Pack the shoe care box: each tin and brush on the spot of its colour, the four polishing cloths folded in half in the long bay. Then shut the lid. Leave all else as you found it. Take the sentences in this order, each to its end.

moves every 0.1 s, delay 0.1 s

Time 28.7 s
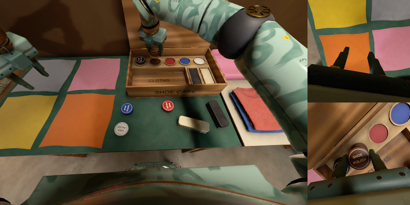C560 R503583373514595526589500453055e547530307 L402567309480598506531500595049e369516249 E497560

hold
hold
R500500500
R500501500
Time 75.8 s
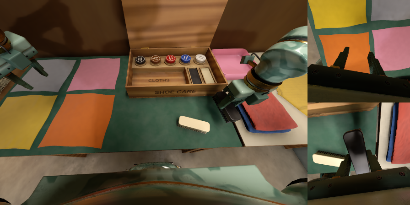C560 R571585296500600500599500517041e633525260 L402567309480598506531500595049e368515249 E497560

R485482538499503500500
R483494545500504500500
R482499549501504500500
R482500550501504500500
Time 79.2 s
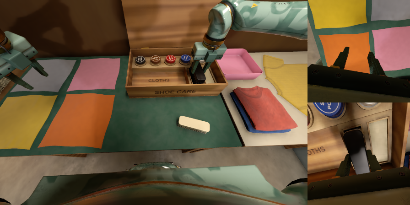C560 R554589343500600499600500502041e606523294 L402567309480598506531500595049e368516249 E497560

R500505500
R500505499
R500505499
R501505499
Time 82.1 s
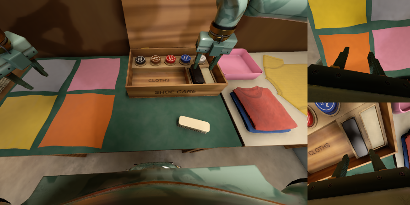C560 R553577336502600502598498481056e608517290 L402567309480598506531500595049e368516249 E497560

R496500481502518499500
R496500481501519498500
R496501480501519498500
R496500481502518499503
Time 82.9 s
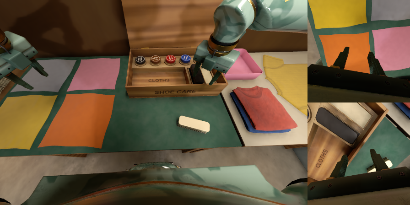C560 R550578320508600505575498434059e611519288 L402567309480598506531500595049e368516249 E497560

R497500481502519499500
R496500480502518499500
R496500480501518499500
R496500481501518498503
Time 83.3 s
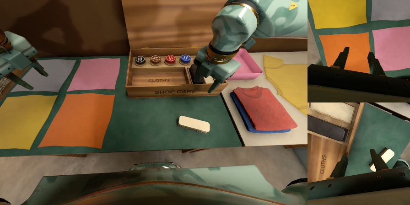C560 R548578312511599505554498416059e611519288 L402567309480598506531500595049e368516249 E497560

R496501481502518498500
R496502480502518498500
R496505479501519499500
R496509478500519499500
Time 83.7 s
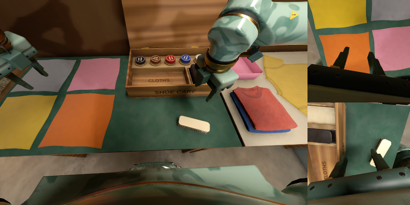C560 R547578304514599504530500405062e610520290 L402567309480598506531500595049e368516249 E497560

R496514476500518498500
R496516476500518498500
R496518475500519498500
R495518476500518498500
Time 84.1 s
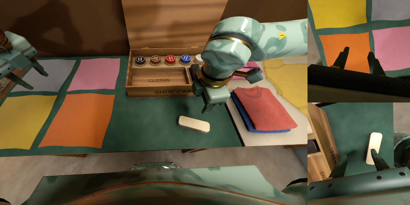C560 R545584295517598500504500400062e607525293 L402567309480598506531500595049e368516249 E497560

R495517478500516498500
R496515480500514498500
R498511486500510499500
R499506491500507500500
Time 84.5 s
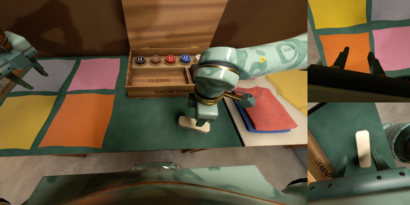C560 R543591286520598496480500402062e603532296 L402567309480598506531500595049e368516249 E497560

hold
R500501498
hold
hold
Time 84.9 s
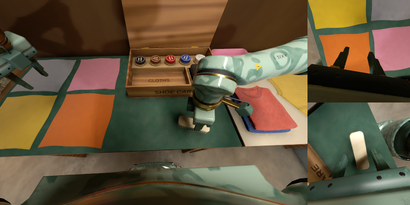C560 R542593284520598495474500404062e603534296 L402567309480598506531500595049e368516249 E497560

R500502500
R500505499500500500497
R500511499
R500516499
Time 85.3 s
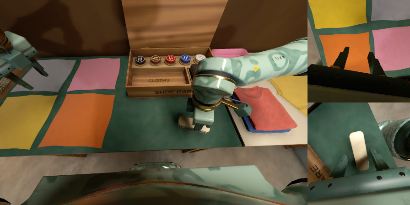C560 R543594284520598495474500404059e603535296 L402567309480598506531500595049e368516249 E497560

R500519499
R500518499500500500497
R500514499
R500509500
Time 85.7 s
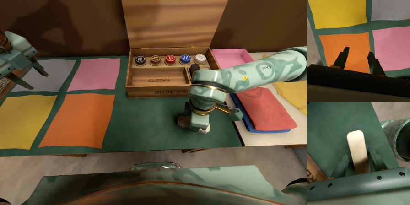C560 R543601283520598495474500404056e602539297 L402567309480598506531500595049e368516249 E497560

hold
hold
hold
R500499499500500500488
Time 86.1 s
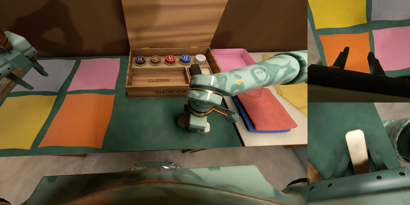C560 R543604284520598495474500404056e602540297 L402567309480598506531500595049e368516249 E497560

hold
hold
hold
R500500500500500500488
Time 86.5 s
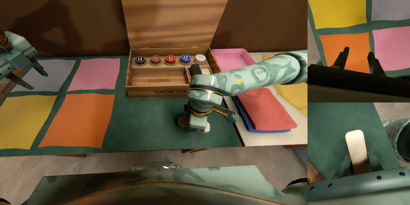C560 R543604283520598495474500404044e602540297 L402567309480598506531500595049e368516249 E497560

hold
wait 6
R500495501
R500489503
R501478507500501500500
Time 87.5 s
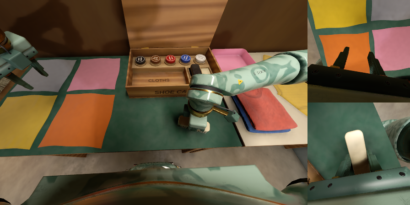C560 R542603284520598494474500404041e602540297 L402567309480598506531500595049e368516249 E497560

R501468512500502500500
R504461518500506500500
R508458522500509500500
R511458525500512499500
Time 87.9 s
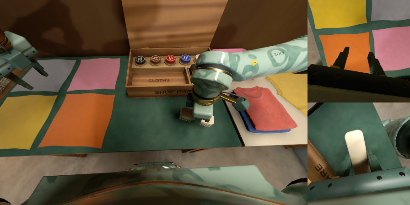C560 R543591289519598494470500405041e605532295 L402567309480598506531500595049e368516249 E497560

R513462527500514499500
R513475527500516499500
R514488526500517500500
R514497525500518500500
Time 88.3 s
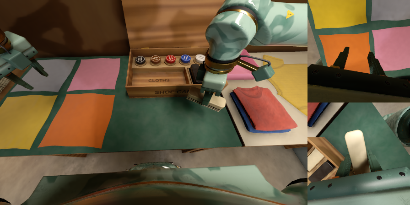C560 R548576300518598490452500412041e609523291 L402567309480598506531500595049e368516249 E497560

R514499524501519499500
R514500523501518499500
R514499524501518500500
R514500524500518500500
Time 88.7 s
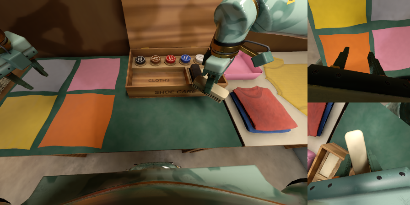C560 R554575310515598485430500428041e612524289 L402567309480598506531500595049e368516249 E497560

R514500524500518499500
R514500524501518499500
R514499524501518500500
R514499523500519500500
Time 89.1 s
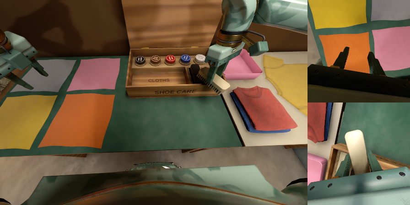C560 R561576321510598482412500452041e613525288 L402567309480598506531500595049e368516249 E497560

R513500524500518500500
R513501527501518499500
R513502530501518499500
R512504531501516500500
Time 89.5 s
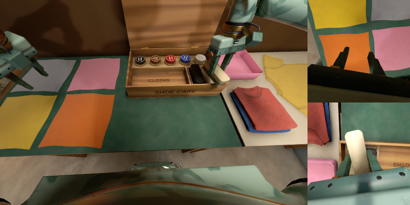C560 R566576331505598479404499473041e612525289 L402567309480598506531500595049e368516249 E497560

R510505530501514500500
R507504523501510500500
R504503515501506499500
R502501507
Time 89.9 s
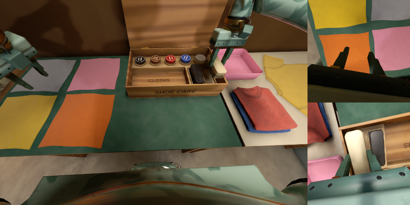C560 R570578342501598479400499494041e608527292 L402567309480598506531500595049e368515249 E497560

R501500502500501500500
hold
hold
hold
